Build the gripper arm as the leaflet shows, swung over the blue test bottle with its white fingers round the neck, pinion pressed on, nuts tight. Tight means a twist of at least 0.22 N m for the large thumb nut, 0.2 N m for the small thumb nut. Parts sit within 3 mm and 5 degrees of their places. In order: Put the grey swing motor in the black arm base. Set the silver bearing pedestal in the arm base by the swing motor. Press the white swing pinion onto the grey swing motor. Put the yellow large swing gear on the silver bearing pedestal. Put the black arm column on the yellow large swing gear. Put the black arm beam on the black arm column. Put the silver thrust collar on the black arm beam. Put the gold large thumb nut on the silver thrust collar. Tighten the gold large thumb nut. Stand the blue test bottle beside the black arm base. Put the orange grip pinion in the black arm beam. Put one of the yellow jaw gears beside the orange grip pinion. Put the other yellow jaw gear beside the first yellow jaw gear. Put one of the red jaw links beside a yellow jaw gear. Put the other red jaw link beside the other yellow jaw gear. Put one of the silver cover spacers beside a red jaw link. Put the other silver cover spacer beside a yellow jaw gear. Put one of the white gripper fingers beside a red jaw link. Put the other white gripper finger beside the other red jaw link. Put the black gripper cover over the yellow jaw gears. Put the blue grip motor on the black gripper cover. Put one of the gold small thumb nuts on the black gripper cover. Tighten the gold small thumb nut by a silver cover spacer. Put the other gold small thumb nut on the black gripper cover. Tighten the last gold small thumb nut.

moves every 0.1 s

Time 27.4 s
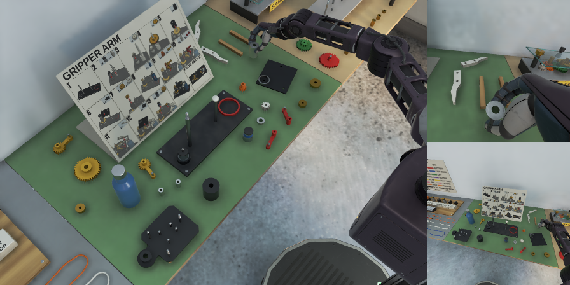C558 R536737495456588484467500594022t513521604i520556605m505557605r492534551l482533546e614689436

R500450499t502520494m499490497r500500498l500500498e506475503
R500446498e504471503
R500445497
R499445496500499500500r500501498l500501499
R494449489500498500500
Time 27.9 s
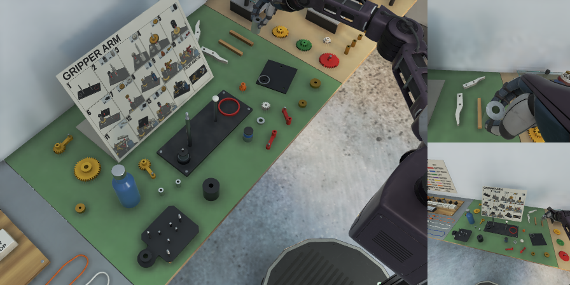C558 R536710494456588484466500594022t513521604i520556605m505557605r492534549l482533544e616676436

R487456477500498500500
R480469465500498500500
R476483457500498499500r499501499l500501499
R473494453500497499500e497492498
R473498452500497500500e492493499
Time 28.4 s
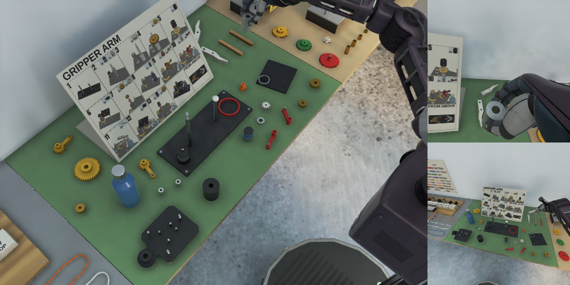C558 R526696476457589483463500593022t513521604i520556605m505557605r491535547l482535543e615669436

R473499452499497500500e489495498
R473499451499497500500e486495497
R473499451500496500500
R473499451500496500500
R473499453500497500500
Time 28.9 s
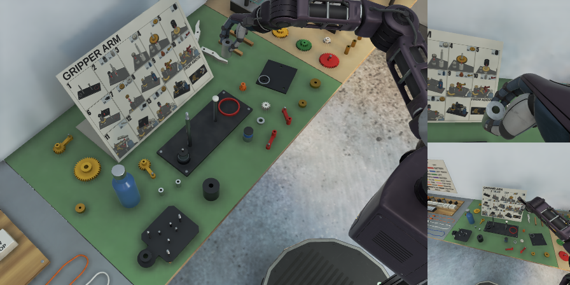C558 R511696451458589480457500590022t513521604i520556605m505557605r491536547l482535542e607666434

R472499452500497500500
R472499451500497500500e472493490
R473499452500497500500e470492488
R474499453500497500500e471494487
R474499452e468495484
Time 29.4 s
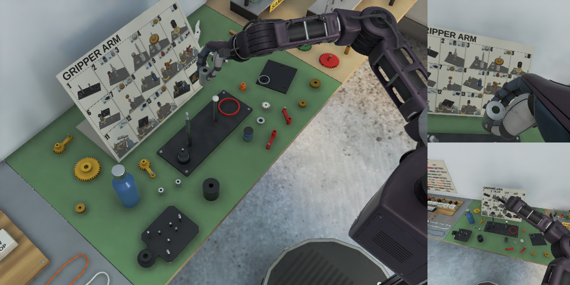C558 R496696426460589478453501588022t513521604i520556605m505557605r491536547l482535542e592663429

R476500456500498500500
R479502462
R485505471
R491510482500499500500
R496510491
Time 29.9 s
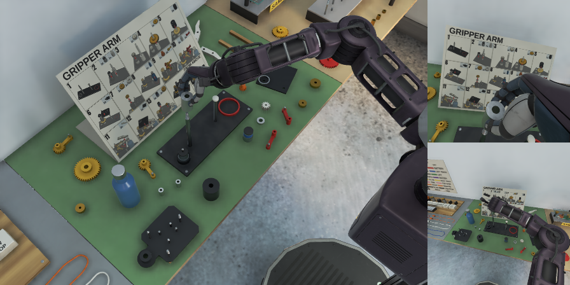C558 R486698409461589477451501587022t513521604i520556605m505557605r491536547l482535542e580664422

hold
hold
hold
R500501498502500497500
R499503497503500495500
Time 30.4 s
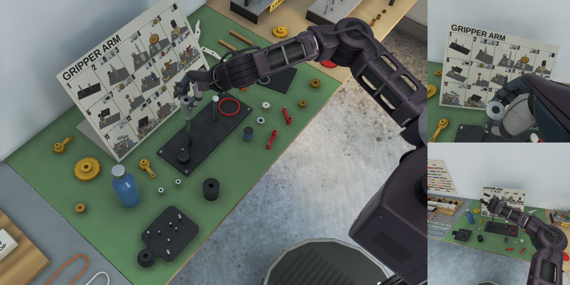C558 R486700408462590478451501587022t513521604i520556605m505557605r491536547l482535542e579664421

hold
hold
hold
hold
hold
R500500499
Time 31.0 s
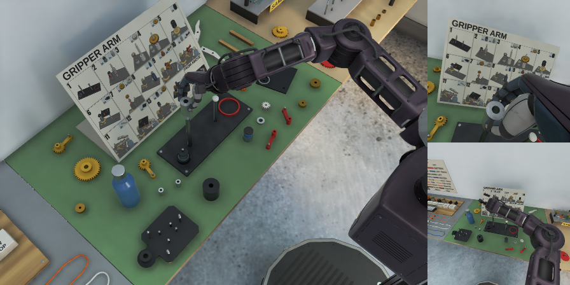C558 R486701408465591479451501587022t513521604i520556605m505557605r491536547l482535542e578664420

R500501499
hold
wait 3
R500500499
R500502499
R500504498500500499500
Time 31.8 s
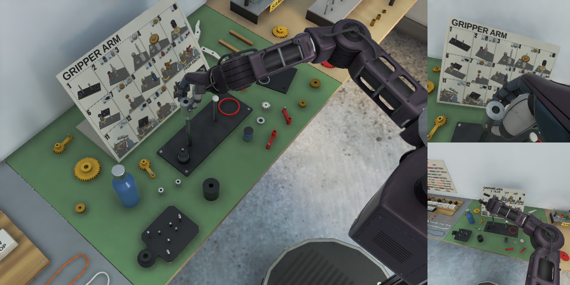C558 R486702408465591479451501587022t513521604i520556605m505557605r491536547l482535542e577664420

R500504498
R501504499
R501504499
R500504499
R500504498
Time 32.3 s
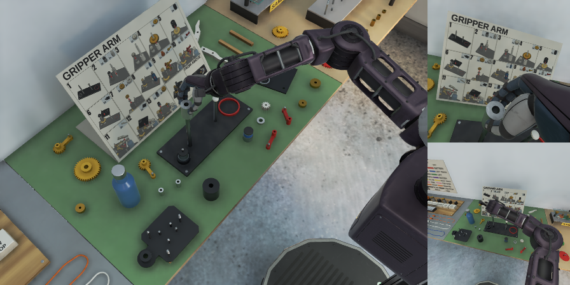C558 R486704408465591479451501587022t513521604i520556605m505557605r491536547l482535542e577666420

R500504498
R500503499e500500500
R500503499e501498500
R500504499
R500504499
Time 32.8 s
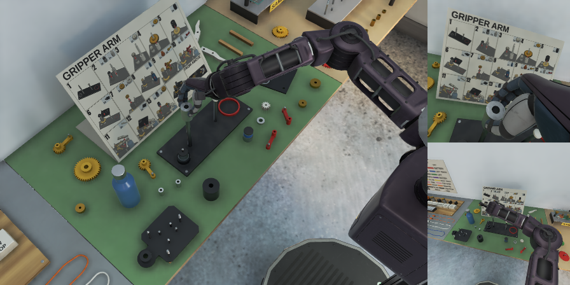C558 R486707408465591479451501587022t513521604i520556605m505557605r491536547l482535542e577666420

hold
hold
R501499498
hold
R500500499
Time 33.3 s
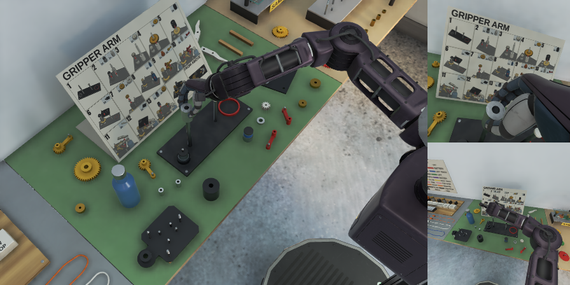C558 R486707408465591479451501587022t513521604i520556605m505557605r491536547l482535542e577666420

R500504499
R500510499
R500514498
R501517499t503520494m500490496r500501500
R501520498
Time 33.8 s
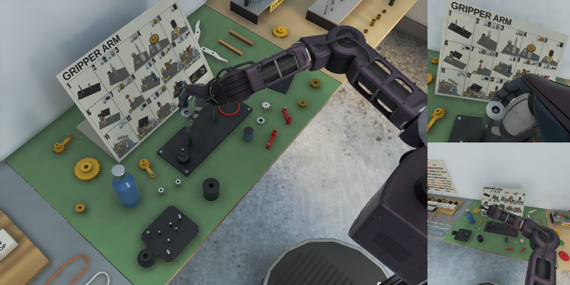C558 R486713408465591479451501587022t513521604i520556605m505557605r491536547l482535542e577670421

R501522499
R500522498501500501500
R500522498e497511499
R500523498e498510499
R500523499
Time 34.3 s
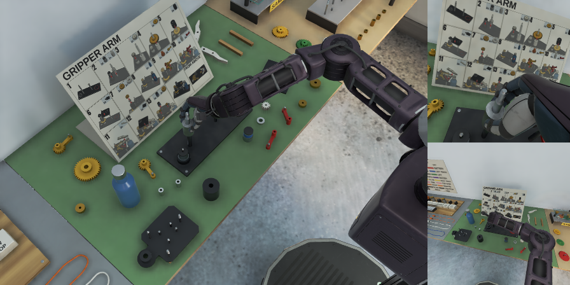C558 R486726408465591480451500587022t513521604i521556605m505556605r491536547l482535542e576676421

R500522499
R501522499
R501521499
R500519499
R500516499
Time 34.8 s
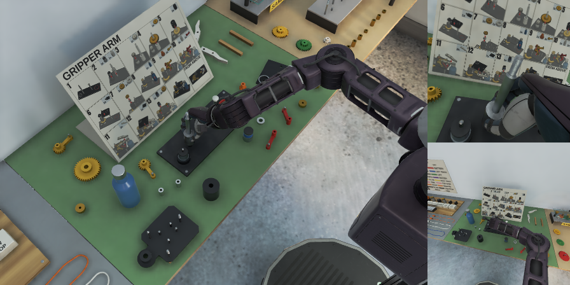C558 R486737408465591479451500587022t513521604i521556605m505556605r491536547l482535542e576684420

R500513499
R501509499
R501506499
hold
hold
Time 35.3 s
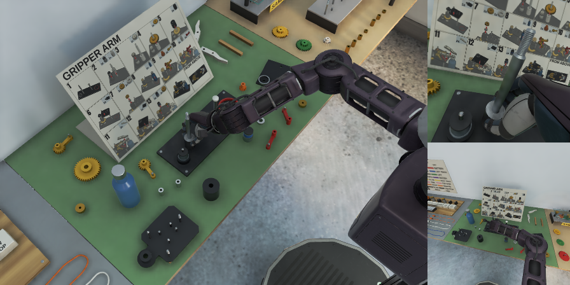C558 R486742408464591480451500587022t514521604i521556605m505556605r491536547l482535542e576687420

hold
R500500498t500511497i499495499m500495498
Rt500499500i500499500m500499500
Rt500498500i500502500m500502500
Rt500496500i500504500m500504500
Rt500491500i500510500m500510500r500500501l500500501
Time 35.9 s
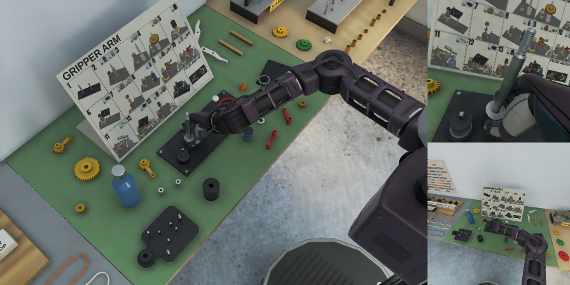C558 R486742408464591480451500587027t513518604i521558605m505559605r491536547l482535542e575687420

Ri500510500m500510500r500497503l500498504
Rt500495500m500506500r500499504l500499503
Ri499502500r500498504l501499505
R500499499t499500500r500500505
Rm501500500l501499503
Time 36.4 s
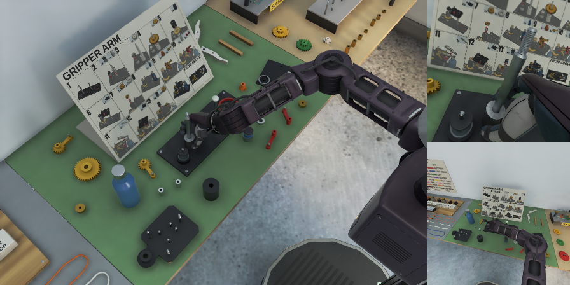C558 R486742408464591479451500587044t513511604i520568605m505568605r491534552l482533548e575687420

Rl500499502
Rr500500502l500500501
Rl500500501
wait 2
R500488499e498489500
R500475499
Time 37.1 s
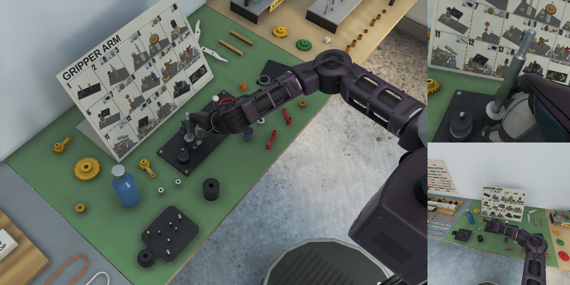C558 R486741408464591479451500587044t512511604i520567605m506568605r492534556l482533550e575686420

R501465499501500500500
R501461499
R500456499
R500455499e502471500
R500459499
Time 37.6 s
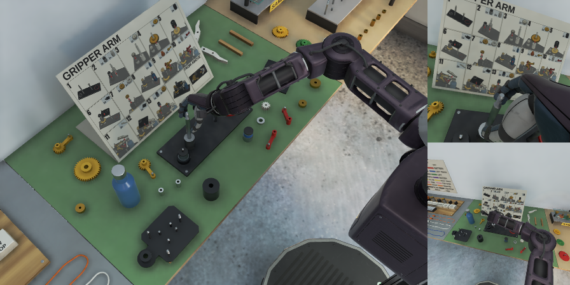C558 R486719408464591480451500587044t512511604i520567605m506568605r492534556l482533550e577673421

R500465499
R499472499
R500479499
R500488498
hold
